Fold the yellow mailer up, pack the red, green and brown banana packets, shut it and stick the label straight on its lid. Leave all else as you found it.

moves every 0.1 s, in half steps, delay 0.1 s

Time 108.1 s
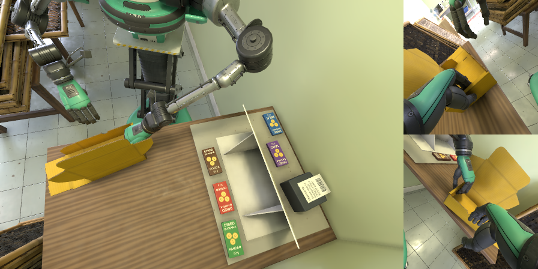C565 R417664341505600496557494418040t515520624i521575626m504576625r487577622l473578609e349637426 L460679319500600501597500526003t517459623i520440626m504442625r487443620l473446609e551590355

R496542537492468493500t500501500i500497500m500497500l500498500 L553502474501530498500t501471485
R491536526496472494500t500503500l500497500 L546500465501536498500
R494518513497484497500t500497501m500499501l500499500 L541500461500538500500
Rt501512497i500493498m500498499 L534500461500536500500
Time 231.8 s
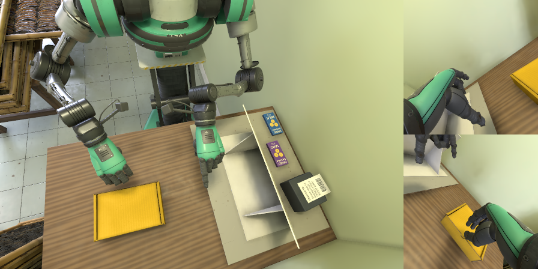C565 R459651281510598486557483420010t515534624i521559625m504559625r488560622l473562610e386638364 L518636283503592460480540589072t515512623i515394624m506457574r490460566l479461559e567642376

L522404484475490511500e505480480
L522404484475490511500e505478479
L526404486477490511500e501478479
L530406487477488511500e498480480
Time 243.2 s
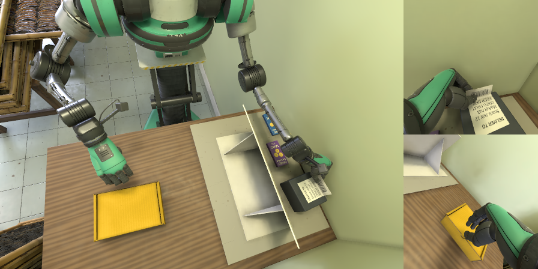C565 R459651281510598486557483420010t515534624i521559625m504559625r488560622l473562610e386638364 L635665282533577445408514464000t515461625i517447626m506456575r490460566l478461559e571644380

Lt501495498i501507498m500500498r500500499l501500499
Lt501493497i501509497m500500497r500500497l501500497
Lt501492497i502509497m500500497
L500498500m500500497r500500497
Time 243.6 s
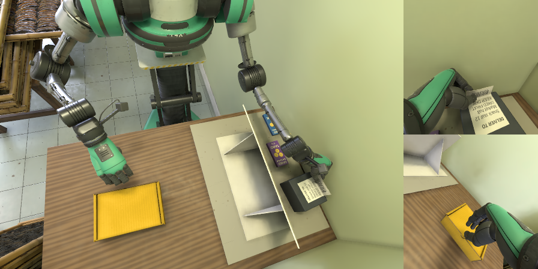C565 R459651281510598486557483420010t515534624i521559625m504559625r488560622l473562610e386638364 L635665282533577445408514464000t515461624i517449626m506456572r490460564l479461558e571644380

L496486499499500504500m500500497r500500497l501500498
L492474497497500509500m500500497l501499498e507496498
L491462497492500518500m500500497r500500497l500499498
L489456496490500524500m500500497l500499498
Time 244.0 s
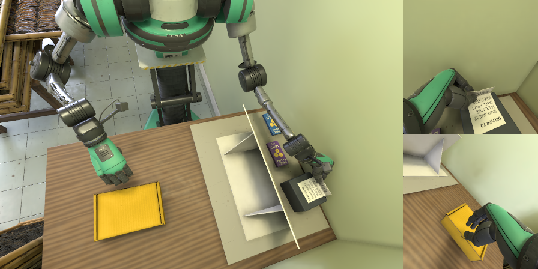C565 R459651281510598486557483420010t515534624i521559625m504559625r488560622l473562610e386638364 L633662281529577444407509464000t515461624i518450625m506456569r490460561l479460555e571643380

L485452495489500526500
L483454494491500526500i500507498m500500497r500499498l500499498
L479456493492500523500
L477458492494500517500
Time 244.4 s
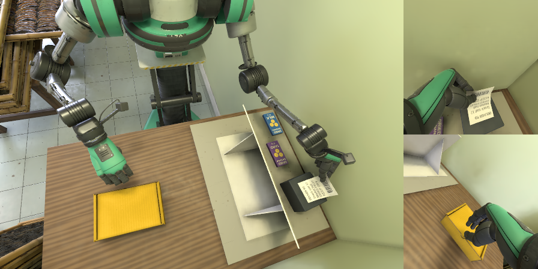C565 R459650281510598486557483420010t515534624i521559625m504559625r488560622l473562610e386638364 L630652280515577438408488464000t515461624i517450625m506456565r490459558l479459553e571641377

L480456491496500511500t502492498i501506498m500499499r500498499
L484454492498500506500
L484452492
L485456495
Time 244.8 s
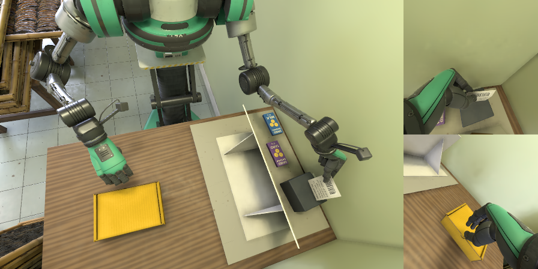C565 R459651281510598486557483420010t515534624i521559625m504559625r488560622l473562610e386638364 L625642278509576436409481464000t515461625i517450625m506455564r490458557l479459552e570638373

L491470497
hold
hold
hold
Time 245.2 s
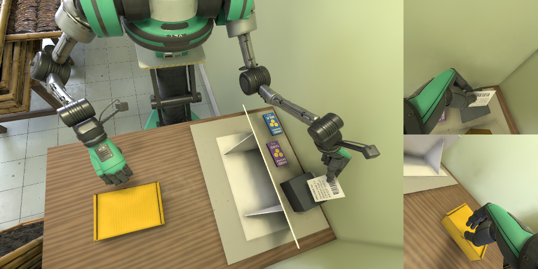C565 R459651281510598486557483420010t515534624i521559625m504559625r488560622l473562610e386638364 L623637277509576436409481464000t515461625i517450625m506455564r490457557l479459552e570636370

hold
L489462509501510492500
L475424517499520485500e514502513
L469404521500524481500
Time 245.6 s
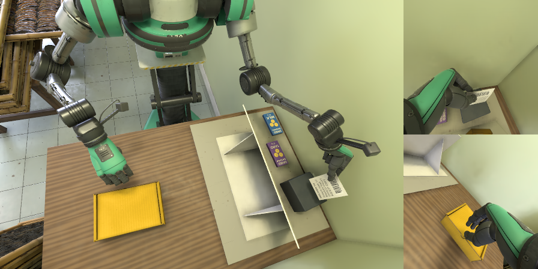C565 R459651281510598486557483420010t515534624i521559625m504559625r488560622l473562610e386638364 L622632278509576435406485469000t515461625i517450625m506455564r490457557l479459552e570636371

L468406521500524481500
L464410517501526479500
L460412512499528478500
L455418508498528480500
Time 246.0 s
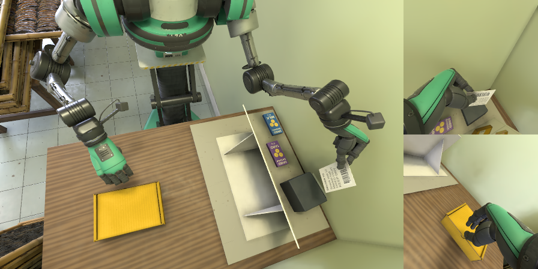C565 R459651281510598486557483420010t515534624i521559625m504559625r488560622l473562610e386638364 L615612282508575434401499487000t515461625i517450625m506455564r490457557l479459552e573636373

L447426505498530480500
L441436501498532480500t502491497i501505498e511492499
L439442498498532482500e511492499
L438446496498532482500
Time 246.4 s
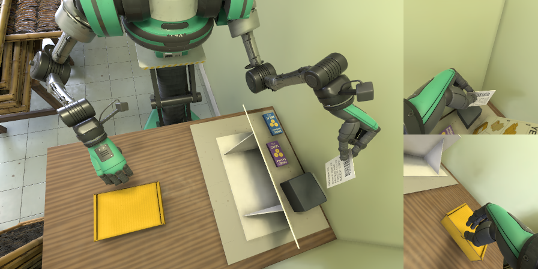C565 R459651281510598486557483420010t515534624i521559625m504559625r488560622l473562610e386638364 L603597283504573431401514509000t515461625i517450625m506455564r490457557l479459552e575634372

L436446495498534482500
L432452494497534484500
L428456494496534486500
L418470491496534488500
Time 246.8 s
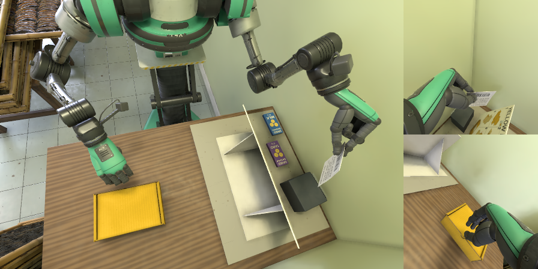C565 R459651281510598486557483420010t515534624i521559625m504559625r488560622l473562610e386638364 L589586282497571430409527531000t515461625i517451625m506455564r490457557l479459552e576631370

L409484488497534490500
L405496487498532493500
L406502485499532496500e484504492
L406504485499532496500
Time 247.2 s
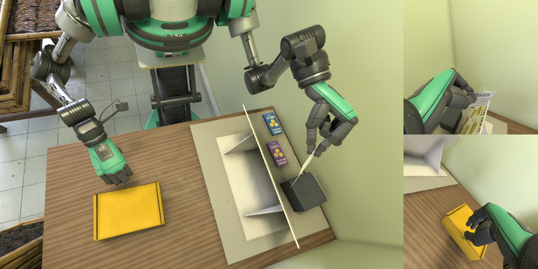C565 R459651281510598486557483420010t515534624i521559625m504559625r488560622l473562610e386638364 L569583280485570431421534552000t515461625i517451625m506455564r490457557l479459552e572631368

L405504487499530496500
L405506487499530497500e499496496
L406512491499532497500e506496500
L413524500503532499500e494508504
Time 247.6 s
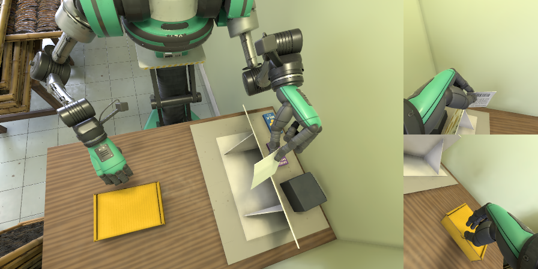C565 R459651281510598486557483420010t515534624i521559625m504559625r488560622l473562610e386638364 L548585277472571435436536568000t515461625i517451625m506455564r490457557l479459552e569631366

L418538512506532500500e484520509
L426550523508530503500
L434560532509528503500
L439562536511528504500
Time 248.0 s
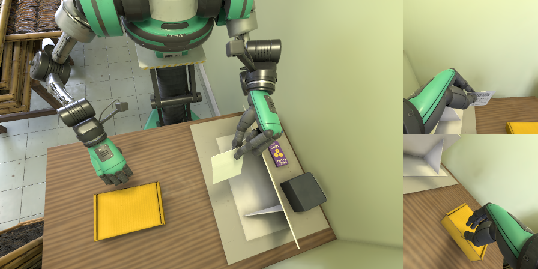C565 R459651281510598486557483420010t515534624i521559625m504559625r488560622l473562610e386638364 L530594281458573446453533582000t515461625i517451625m506455564r490457557l479459552e567635368

L441564537513528505500
L439564536513526505500
L439564536511526504500
L440564534511528504500
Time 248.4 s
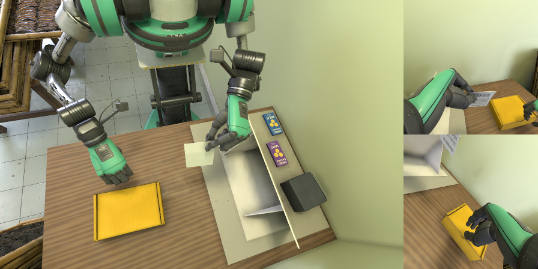C565 R459651281510598486557483420010t515534624i521559625m504559625r488560622l473562610e386638364 L517607289447576462469524592000t515461625i517451625m506455564r490457557l479459552e565643375

L444560534511526504500
L465538522508516503500
hold
hold
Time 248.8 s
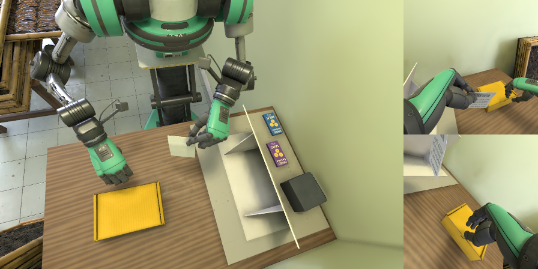C565 R459651281510598486557483420010t515534624i521559625m504559625r488560622l473562610e386638364 L507618295441577475483518597000t515462625i517451625m506455564r490457557l479459552e563648381

hold
hold
L500500500 B500499499
B502492493
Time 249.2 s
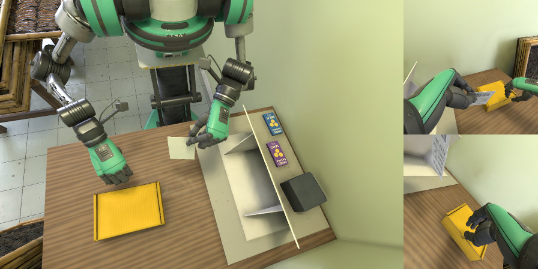C565 R459651281510598486557483420010t515534624i521559625m504559625r488560622l473562610e386638364 L507618295441577475483518597000t515462625i517451625m506455564r490457557l479459552e563648381

B506480481
B511466468
B514454457
B516446450
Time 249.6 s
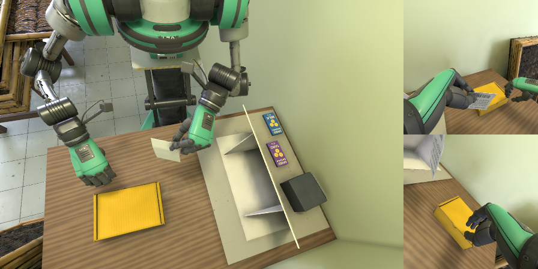C565 R443650278508598485551483416010t515534624i521559625m504559625r488560622l473562610e377638365 L492617289439576479489518598000t515462625i517451625m506455564r490457557l479459552e554648373

B517443447
L499498504500500500500 B516444448
B514450452
B512460461
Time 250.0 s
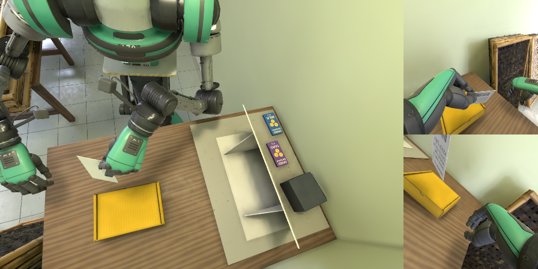C565 R399651273507598484538483409010t515534624i521559625m504559625r488560622l473562610e350638370 L449618276437577489504517598000t515462625i517451625m506455564r490457557l479459552e526648350

B509472473
B504486486
hold
hold
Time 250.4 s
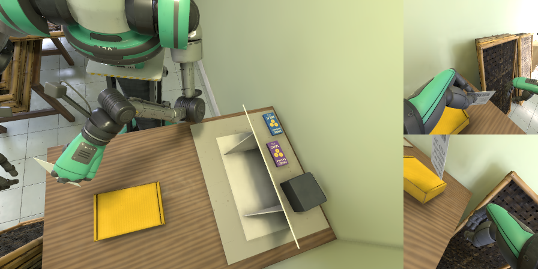C565 R380651274506598484531483407010t515534624i521559625m504559625r488560622l473562610e335638375 L430618274437577494511517598000t515462625i517451625m506455564r490457557l479459552e509648340

hold
hold
hold
hold
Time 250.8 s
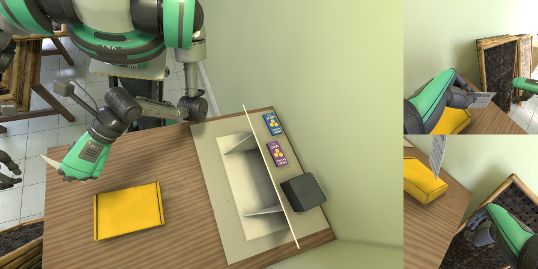C565 R382650274506598484531483407010t515534624i521559625m504559625r488560622l473562610e336638375 L433618274436577494511517598000t515462625i517451625m506455564r490457557l479459552e510648341

hold
L504498501
hold
L500500500
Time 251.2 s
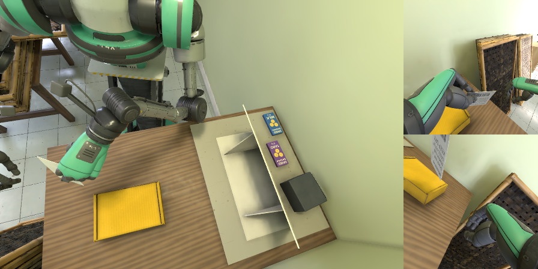C565 R382650274506598483531483407010t515534624i521559625m504559625r488560622l473562610e335638375 L432618274436577494511517598000t515462625i517451625m506455564r490457557l479459552e510648340

L511512491511494499500e518494496
L532530481523486501500e532488492
L545540473531482502500e527490496
L550542473534480501500
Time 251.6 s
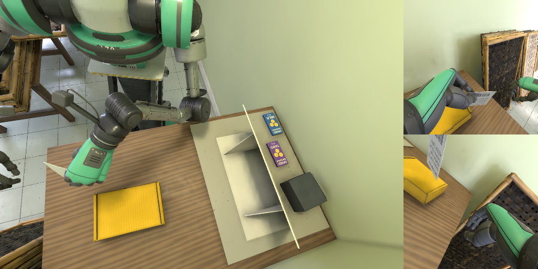C565 R382651274506598484531483407010t515534624i521559625m504559625r488560622l473562610e336638375 L436622272436577498505507600000t515462625i517451625m506455564r490457557l479459552e513647340

R528502499504500501500 L547540474532480500500
R563508500508500503500 L545542473532480500500
R587508500509502503500 L546542471534482501500
R595508501511502504500 L548542472534482501500
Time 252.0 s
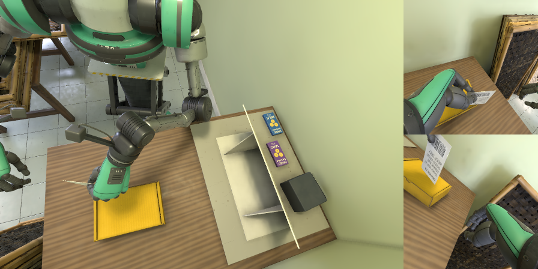C565 R390652275505599487531486406010t515534624i521559625m504559625r488560622l473562610e338639371 L446631266435576507490482598000t515462625i517451625m506455564r490457557l479459552e515646340

R595508501511502504500 L548542472534480499500
R593508500511502504500 L547542474532480498500
R592508502511502504500 L546542476532480500500
R592508502511500504500 L547542474532480500500
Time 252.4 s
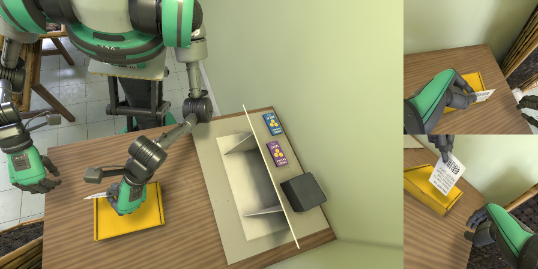C565 R410654275501600496530496405010t515534624i521559625m504559625r488560622l473562610e349644358 L456640261433572516477459588000t515462625i517451625m506455564r490457557l479459552e515644338

R593508500511500504500 L545540473532480500500
R593508500511502504500 L545540473532482500500
R592508502511502504500 L534530482523486500500
R590508501510500501500 L515512493
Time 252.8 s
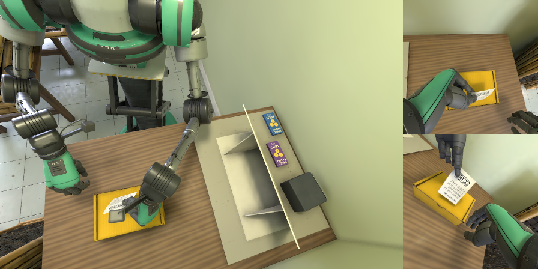C565 R430656275498600505529505404010t515534624i521559625m504559625r488560622l473562610e364645346 L465649255430567524466440572000t515462625i517451625m506455564r490457557l479459552e515642335

R590508501510500501500
R590508501509502503500e555472451 L497498501500500500500
R565506501508502503500e529468457
R525502500e509484480
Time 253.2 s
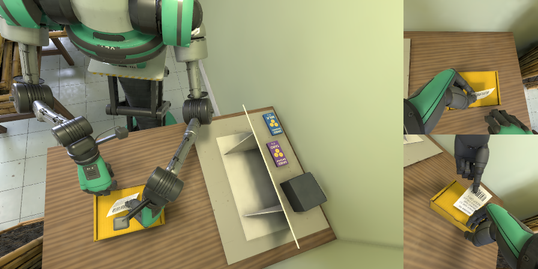C565 R449658275496599512528513405010t515534624i521559625m504559625r488560622l473562610e378643337 L466650255430567524465438570000t515462625i517451625m506455564r490457557l479459552e515641334

R504500501
hold
hold
hold
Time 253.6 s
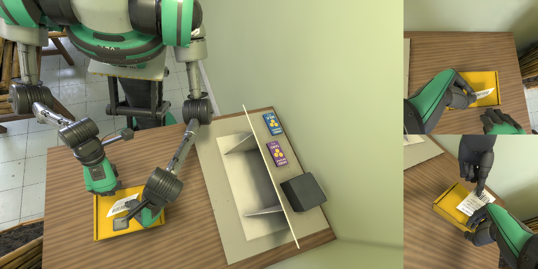C565 R450658275496599513528514405010t515534624i521559625m504559625r488560622l473562610e380641334 L466650255430567524465438570000t515462625i517451625m506455564r490457557l479459552e515641334

L501506504502508507500
L497512508506516513500
L497514509509518516500
L495512509509516516500
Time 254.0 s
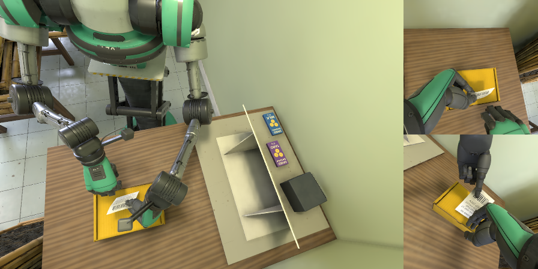C565 R450658275496599513528514405010t515534624i521559625m504559625r488560622l473562610e380641334 L466651256428562531474434571000t515462625i517451625m506455564r490457557l479459552e515641334

L498506506505510510500
hold
hold
L500500500
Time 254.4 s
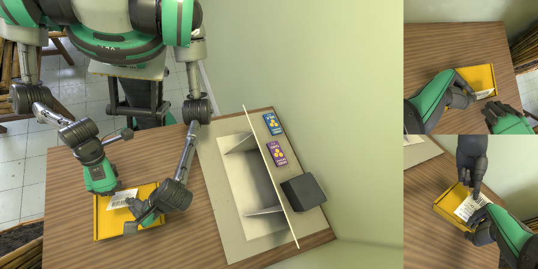C565 R450658275496599513528514405010t515534624i521559625m504559625r488560622l473562610e380641334 L465652257426556538483431570000t515462625i517451625m506455564r490457557l479459552e514641334

hold
hold
L500508500
L501514498
L499518496
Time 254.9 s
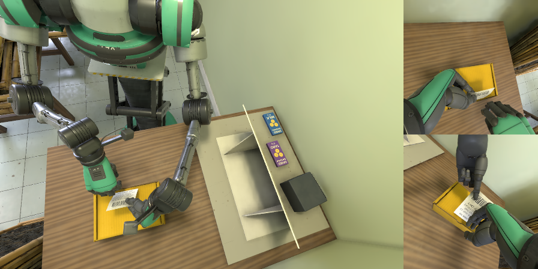C565 R450658275496599513528514405010t515534624i521559625m504559625r488560622l473562610e380641334 L465653257426556537483431570000t515462625i517451625m506455564r490457557l479459552e514641334

L500518494
L503522486496500499500
L506524477494500498500
L507526473494500498500
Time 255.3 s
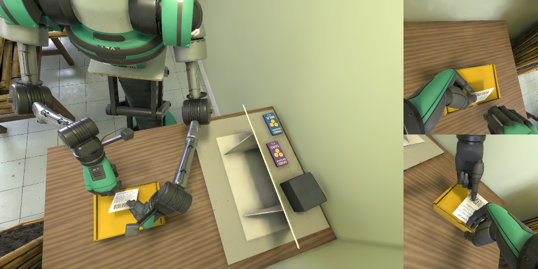C565 R450658275496599513528514405010t515534624i521559625m504559625r488560622l473562610e380641334 L465657255426557537482431571000t515462625i517451625m506455564r490457557l479459552e514642334

L507528475494500498500
L505530479494500498500
L504530482494498498500
L502530488494498498500
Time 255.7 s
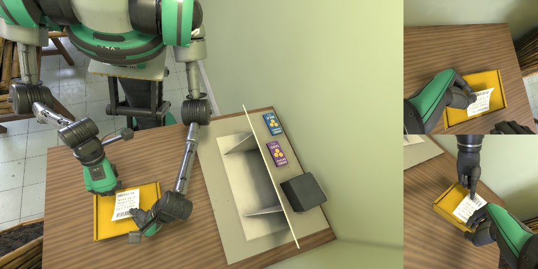C565 R450658275496599513528514405010t515534624i521559625m504559625r488560622l473562610e380641334 L467662250427559535482434573000t515462625i517451625m506455564r490457557l479459552e514641333

L500530494494500498500
L501518498
hold
hold
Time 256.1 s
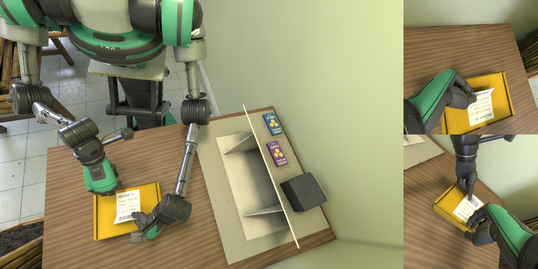C565 R450658275496599513528514405010t515534624i521559625m504559625r488560622l473562610e380641334 L467669248428561533481437575000t515462625i517451625m506455564r490457557l479459552e513641333

R522524472496500499500e503482484
R542548447494500498500e519478477
R536556449 L501500498
R519556469496500499500
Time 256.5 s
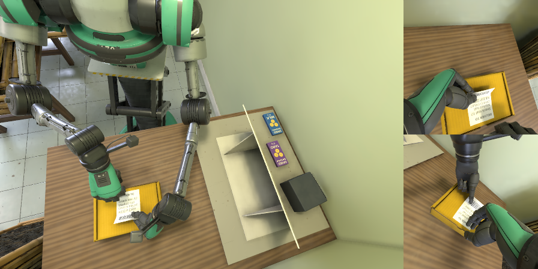C565 R454663270497599511528512405010t515534624i521559625m504559625r488560622l473562610e381638332 L467669248428561533481437575000t515462625i517451625m506455564r490457557l479459552e513641333

R506540489
R499524502
R499512504
hold
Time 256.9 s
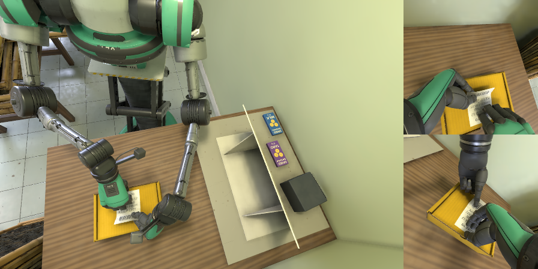C565 R457671266497599510528510404010t515534624i521559625m504559625r488560622l473562610e383639332 L467669248428561533481437575000t515462625i517451625m506455564r490457557l479459552e513641333

Ri500501501
hold
Lt501493498i500503499
Lt500498500i500501500
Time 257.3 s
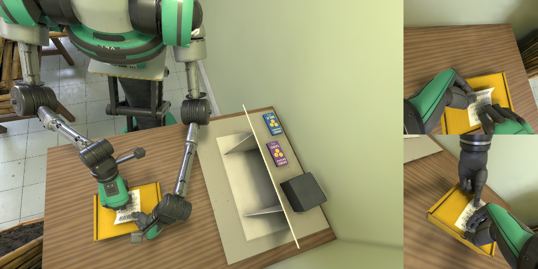C565 R457671266498600509528509404009t515534624i521558625m504559625r488560622l473562610e383639333 L467669248428561533481437575000t515461625i517451625m506455564r490457557l479459552e513641333

Ri501503501 Lt500501500i500499500
Lt500502500i500499500
L500500500t500502500i500499501
Lt501503500i500498501
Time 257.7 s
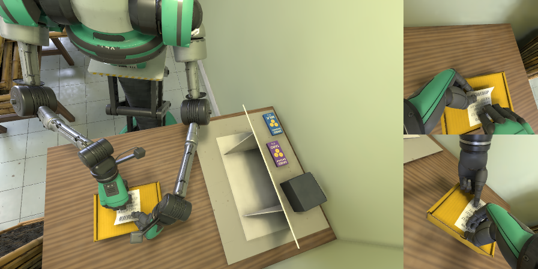C565 R457671266498600509528509404010t515534624i521558625m504559625r488560622l473562610e383639333 L467669248428561533481437575000t515463625i517449625m506455564r490457557l479459552e513641333

Ri500504501 Lt500505500i499493501m500500502r500501501l500500501
Lt500508500i497483501m500501505r500502503
Lt500505500i498485499m500500506r500503504l501503503
Ri500504501 Lt500501500i498487497m500500506r500501506l500502505
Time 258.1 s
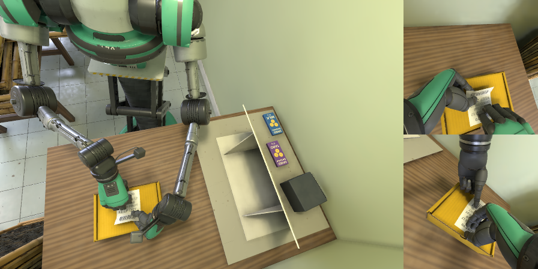C565 R457671266498600509528509404010t515534624i521558625m504559625r488560622l473562610e383639333 L467669248428561533481437575003t515468625i516444627m506456566r490458558l478459553e513641333

Ri500504501 Li499491497m500501505
Lt500498500
Lm500500502r500500502l501500502
Ri500501500 Li499496501m500500501l501500502
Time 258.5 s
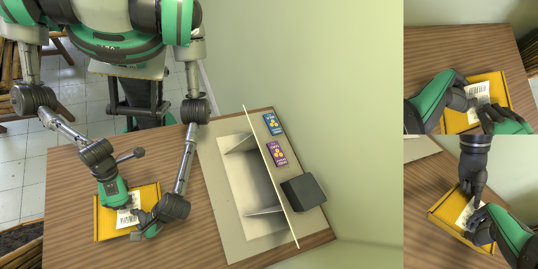C565 R457671266498600509528509404011t515534624i521561626m504559625r488560622l473562610e383639333 L467669249428561533481437575008t515469625i515435623m506457573r491460564l478461558e513642334

Li499497502r500500502
Li499498502
Ri500501501 Li499499502
Ri500500501
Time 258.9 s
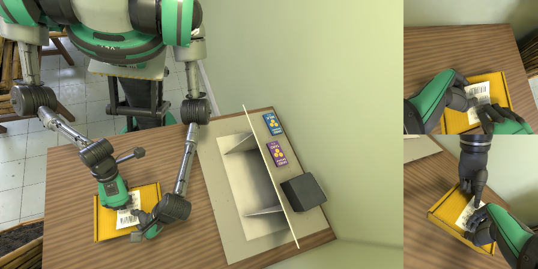C565 R457671266498600509528509404011t515534624i521561625m504559625r488560622l473562610e383639333 L467669248428561533481437575007t515468625i515435624m507457574r491460566l479461560e513641333

Li499500502
Li500500501
Li500500501
hold
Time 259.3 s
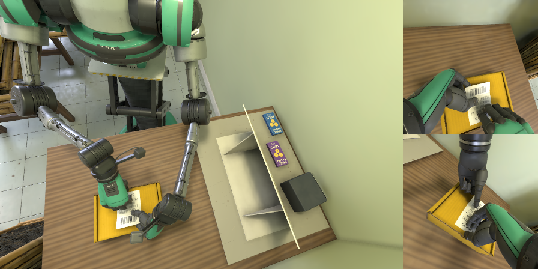C565 R457671266498600509528509404010t515534624i521559626m504559625r488560622l473562610e383639333 L467669248428561533481437575007t515468625i515436626m507457574r491460566l479461560e513641333

Li499500500
hold
Li500501500
hold
